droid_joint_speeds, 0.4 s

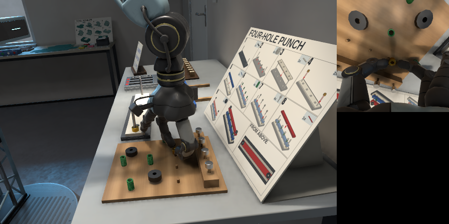R joints 32 61 16 88 -21 36 -127, 738 -258 19, -2 4 -100, -50 86 5, 22, tips 0 -24 158, 30 124 157, 0 22 159, -30 125 157. Torso joints 590. Base. Camera 768 -801 360, -7 91 -40, 100 4 -8

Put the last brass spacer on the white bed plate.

[0.00, 0.00, 0.00, 0.00, 0.00, 0.00, 0.00, 0.91, 0.000, 0.005, 0.000, 0.000, 0.000, 0.000, 0.000, -0.011, 0.000, 0.000, 0.000, 0.000, 0.000, 0.000, 0.000, 0.000]
